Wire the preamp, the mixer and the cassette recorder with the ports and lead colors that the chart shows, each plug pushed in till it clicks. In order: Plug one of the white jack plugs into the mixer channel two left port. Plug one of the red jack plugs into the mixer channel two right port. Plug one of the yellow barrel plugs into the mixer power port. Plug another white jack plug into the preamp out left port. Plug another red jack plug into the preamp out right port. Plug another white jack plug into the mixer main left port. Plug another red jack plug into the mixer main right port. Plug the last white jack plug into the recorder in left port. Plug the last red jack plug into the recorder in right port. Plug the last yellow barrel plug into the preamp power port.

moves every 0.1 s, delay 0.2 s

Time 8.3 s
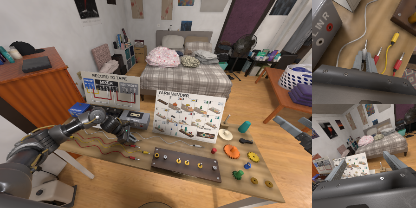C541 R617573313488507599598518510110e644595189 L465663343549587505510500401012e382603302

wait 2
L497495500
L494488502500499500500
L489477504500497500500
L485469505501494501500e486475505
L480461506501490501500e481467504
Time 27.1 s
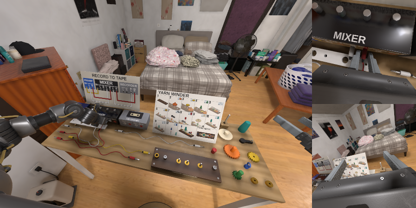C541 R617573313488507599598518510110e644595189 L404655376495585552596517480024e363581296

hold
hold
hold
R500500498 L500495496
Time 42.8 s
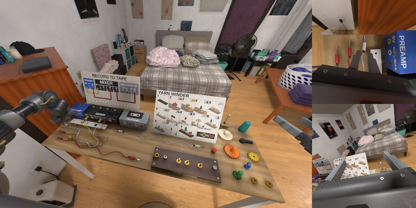C541 R617573313488507599598518510110e644595189 L338651371456587521544500590024e361576295

L484518506501500498500
L489519503501500499500
L495517500
L499515498
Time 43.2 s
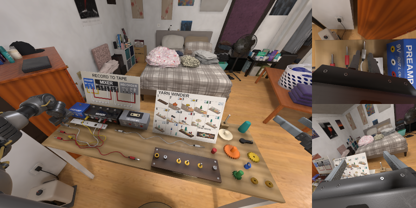C541 R617573313488507599598518510110e644595189 L332657373458588522543498590024e363578297

L501510497
L501506497
L501502497
hold
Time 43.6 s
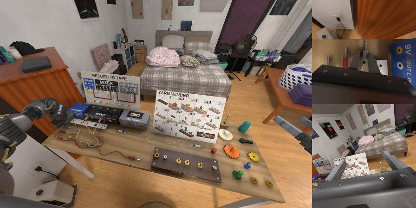C541 R617573313488507599598518510110e644595189 L331663373458588522543498590024e365581298

hold
L500500499500500500477
hold
hold
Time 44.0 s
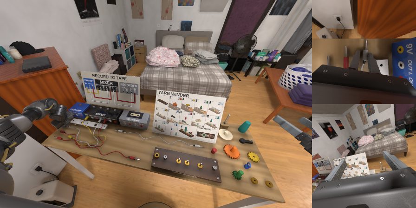C541 R617573313488507599598518510110e644595189 L332663373458588522543498590024e365581298

hold
hold
hold
L500494499
L500488499500501500500
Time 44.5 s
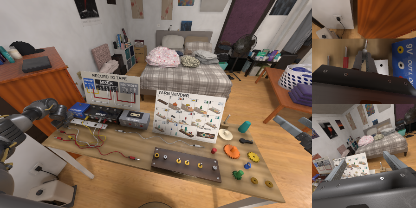C541 R617573313488507599598518510110e644595189 L332663373458588522543498590013e365581298

L501485499500506501500
L501486500499511502500
L501487501498515503500
L501488501498518504500
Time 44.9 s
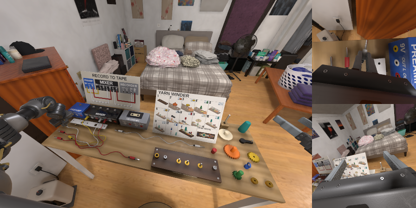C541 R617573313488507599598518510110e644595189 L332658373459588524548499587013e363579296

L502490500498519504500
L502491500498519504500
L502491501499519504500
L503491500499520504500
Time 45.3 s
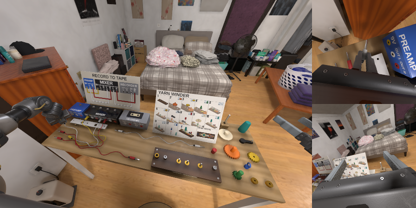C541 R617573313488507599598518510110e644595189 L332653374461586533571506570013e358575290

L503492500498519504500
L503492501498519504500
L506493501498519504500
L506494500498519504500
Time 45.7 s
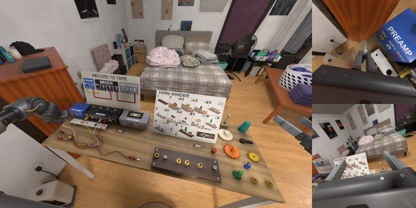C541 R617573313488507599598518510110e644595189 L334649374466585541587512547013e354572286

L508497500498519504500
L508500501498519504500
L509504502498519504500
L508506503498519504500e501499502
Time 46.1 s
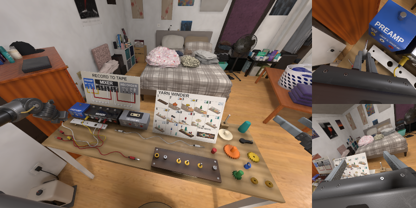C541 R617573313488507599598518510110e644595190 L337648375473584546596519521013e352570283

L506507504498519504500e502499504
L505508505498519504500
L505509505499517503500
L504509505499513502500
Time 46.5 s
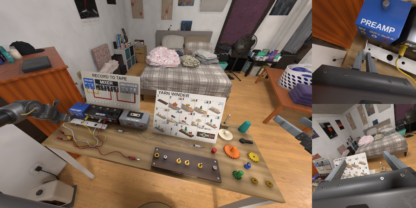C541 R617573313488507599598518510110e644595189 L339650377481585550597525496013e352569283

L502510505499507502500
L502510505500503501500
L501507503
L500504501
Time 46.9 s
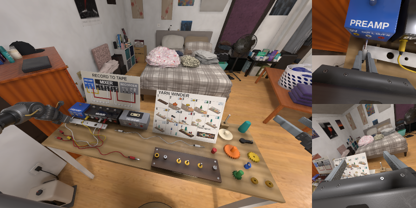C541 R617573313488507599598518510110e644595190 L341654379486585551594528480013e354571285

L500501499
hold
hold
hold
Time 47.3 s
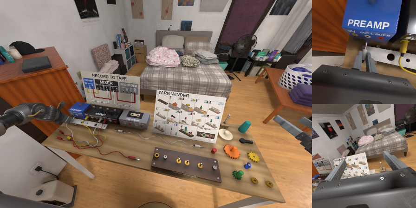C541 R617573313488507599598518510110e644595190 L341656380486585551594528480013e355573286

L500500500
L501500502
L502500504
L502500505
L501500505
L501499505
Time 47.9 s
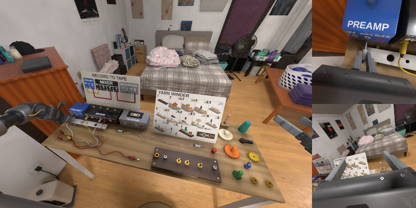C541 R617573313488507599598518510110e644595190 L341656381486585551594528480013e355573287

L501499505
L502500505
L502501505
L501500504
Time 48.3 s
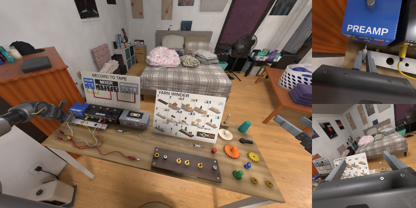C541 R617573313488507599598518510110e644595190 L342655384486585551594528480013e357574290

L501500504
L502500506
L502501507
L502501507
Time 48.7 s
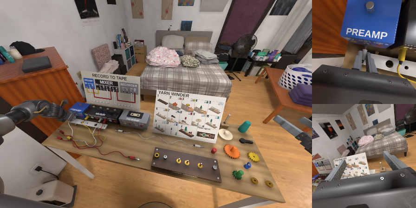C541 R617573313488507599598518510110e644595190 L342655386486585551594528480013e358574292

L502501506
L502501508
L502501509
L502501511
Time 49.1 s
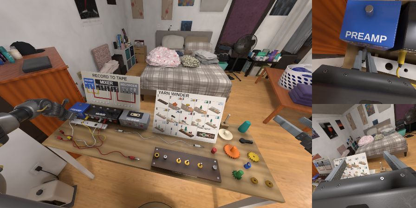C541 R617573313488507599598518510110e644595190 L342655388486585551594528480013e360575294

L502501511
R500501500e504487497 L503501511
Re501499503 L502501509
hold
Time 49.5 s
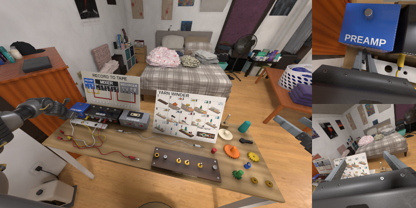C541 R617573313488507599598518510110e644595190 L343655390486585550594527480013e361575297

hold
hold
hold
L501500503
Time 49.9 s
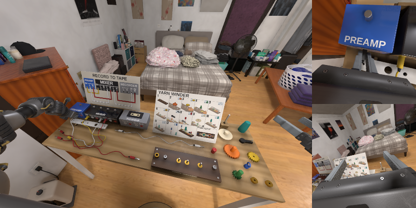C541 R617573313488507599598518510110e644595190 L343655391486585550594527480013e362575298

L500500499501500500514
L500500499501500500510
hold
L500500498
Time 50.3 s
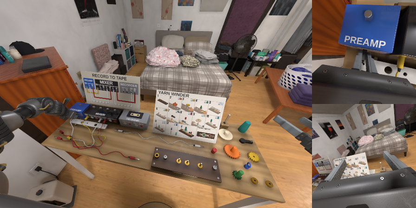C541 R617573313488507599598518510110e644595189 L343655390486585551594528480026e362575296

R499500499e505488500 L499500497
Re504491501 L498500497
R499500499
hold
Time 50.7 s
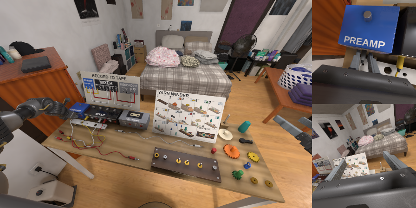C541 R617573313488507599598518510110e645594189 L343655390486585551594528480023e361575296

L501500499
R501500498e499507506 L502500500
hold
hold
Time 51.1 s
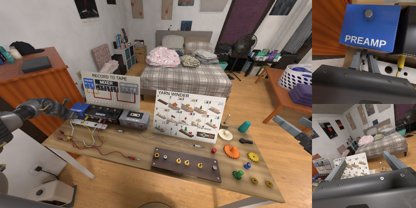C541 R617573313488507599598518510110e645594189 L343656390486585551594528480023e361575295

hold
L500495496
L501489493
L501482487501496499500
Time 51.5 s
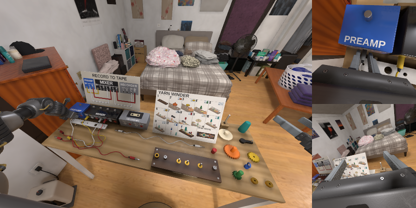C541 R617573313488507599598518510110e644596189 L343655390486585551594528480023e361575296

L502479482502491497506
L501480478502487496500
L501485475502485495500
L500490475503483495500
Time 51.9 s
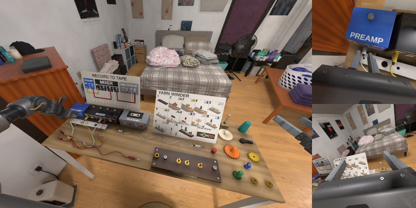C541 R617573313488507599598518510110e644596190 L344648384483584551596526489025e356571290

L499495476503482495500
L498497477503482495500
L498499477502483495500
L498500477502483495500
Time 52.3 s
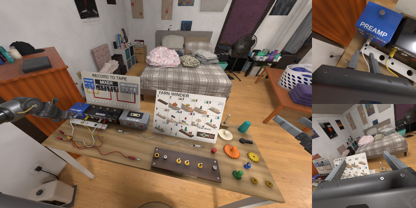C541 R617573313488507599598518510110e644596190 L343644374477584549597519514029e351568281

L498501477503483495500
L498501477503483495500
L498501476502483495500
L497502475502483496500
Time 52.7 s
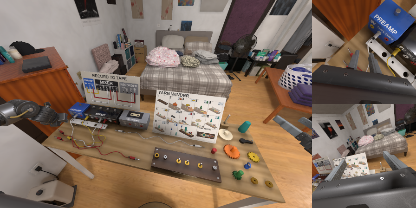C541 R617573313488507599598518510110e644596189 L343644365471584546591511539029e348565275

L496505474502483496500
L495509476502485496500
L494512481502488496500
L494513490501492497500
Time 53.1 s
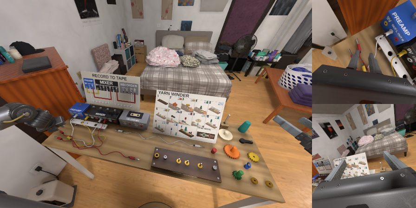C541 R617573313488507599598518510110e644596190 L341645355465584541580504560029e346564271

L495510498501496499500
L497507501
hold
hold
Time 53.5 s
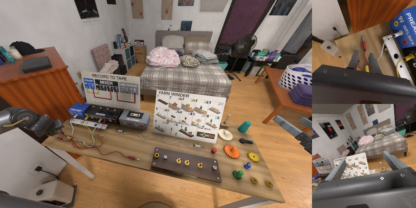C541 R617573313488507599598518510110e644595189 L339650352464585539573500568029e346564269

hold
L497505503
L494511506
L490518509
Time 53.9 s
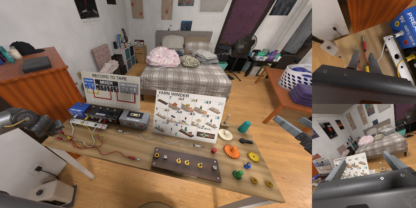C541 R617573313488507599598518510110e644596190 L339650352464585539573500568029e346564270

L488522511
L489522510
L491519508500500500500
L494513505
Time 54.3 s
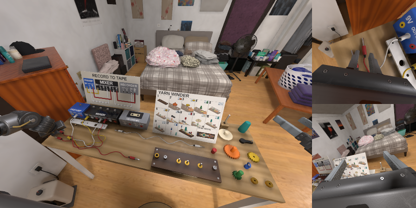C541 R617573313488507599598518510110e644595189 L334659357464585539573500568029e349570274

L496508503
hold
hold
L500500499
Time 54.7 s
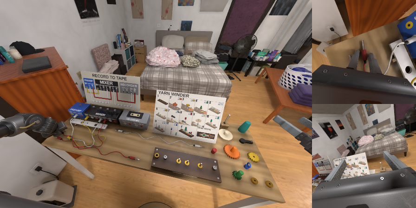C541 R617573313488507599598518510110e644595189 L332663359464585539573500568029e350572276

L500500499500500500471
hold
hold
hold
hold
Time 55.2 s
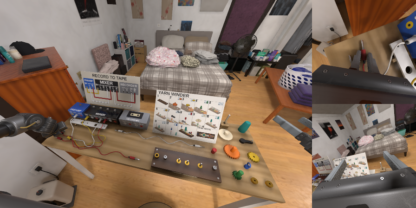C541 R617573313488507599598518510110e644595190 L332663359464585539573500568013e350572277

hold
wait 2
L500495499
L501488500500501500500
L502482501500505501500
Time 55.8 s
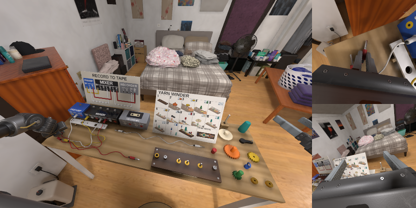C541 R617573313488507599598518510110e644596190 L332663359464585539573500568013e350572277

L503479502499510503500
L505479504499514504500
L507481506499516505500
L509485508499517505500
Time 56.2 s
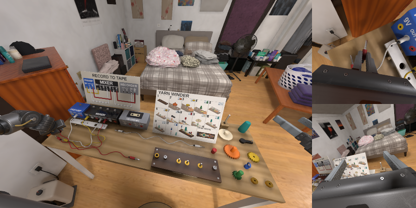C541 R617573313488507599598518510110e644596190 L333656359465584541578502562013e348569275

L510487509499518505500
L512491510499518505500
L513494510499517505500
L513497511499517505500
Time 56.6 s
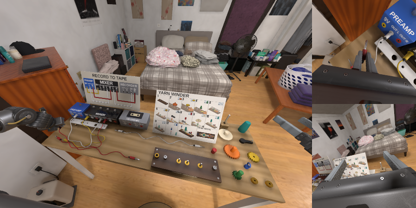C541 R617573313488507599598518510110e644596190 L337649363470583547591509541013e347566272

L513499511499518505500
L514502511498518505500
L514504512499517505500
L513506513499517505500
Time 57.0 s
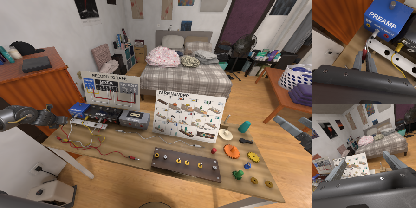C541 R617573313488507599598518510110e644596190 L342647368476582553597517517013e347566273

L513508513499517505500
L511511513499515504500
L508513511499512503500e508507516
L505513509500507502500
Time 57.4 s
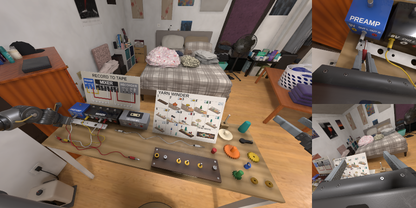C541 R617573313488507599598518510110e644595190 L348650374484581556597525491013e349569277

L502509506
L501507502500500500500
L500503500
hold
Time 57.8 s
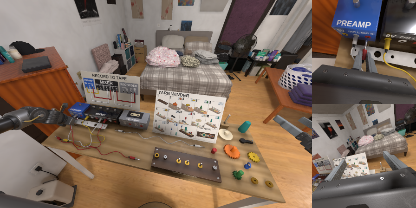C541 R617573313488507599598518510110e644595189 L350655378488581557594528480013e352571281

L500500499
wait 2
L500500501
L501500503
L502500504
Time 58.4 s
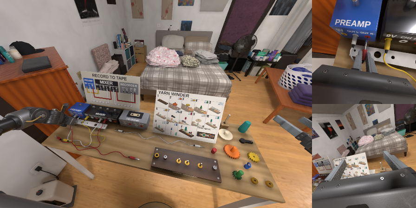C541 R617573313488507599598518510110e644595190 L350655378488581557594527480013e352571282

L502500505
L501500505
L501500504
L501500504
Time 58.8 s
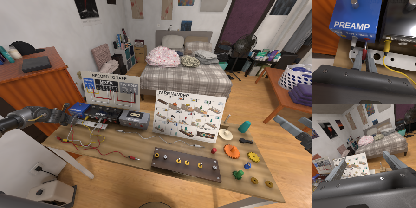C541 R617573313488507599598518510110e644595190 L351655380488581557594527480013e353572283

L501500505
L501500505
L501500505
L501500505
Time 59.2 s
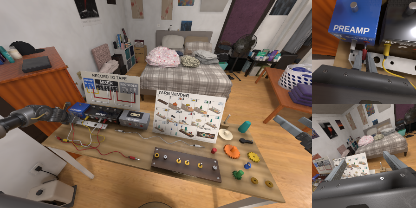C541 R617573313488507599598518510110e644595190 L351655383488582557594527480013e354573285

L501500506
L501500507
L501500507
L501500507
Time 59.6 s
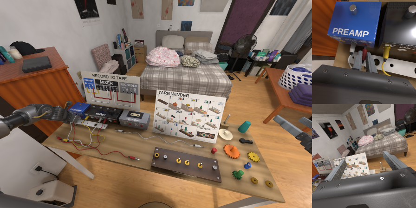C541 R617573313488507599598518510110e644595190 L352655385488582556594527480013e355574287

L502501508
L502501510
L502501511
L502501510
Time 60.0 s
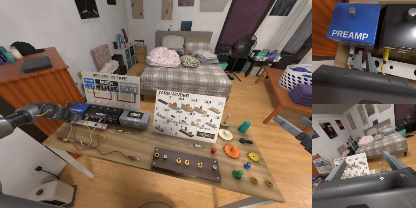C541 R617573313488507599598518510110e644595190 L352655387488582556594527480013e357574290

L502501510
hold
L502500508501500500500
hold
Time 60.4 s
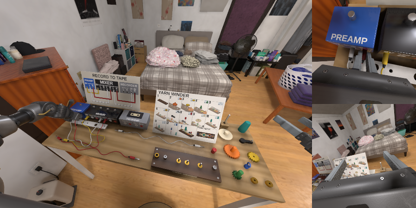C541 R617573313488507599598518510110e644595190 L352655389488582556594527480013e358575292

hold
hold
L501500503
L500500500502500500515
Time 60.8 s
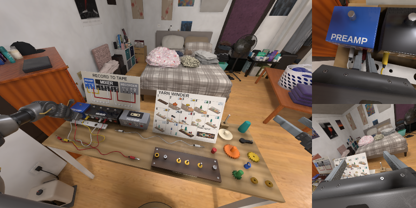C541 R617573313488507599598518510110e644595190 L352655389488582555594527480013e358575292

L500500499502501500510
hold
hold
Re503493500 L499500498
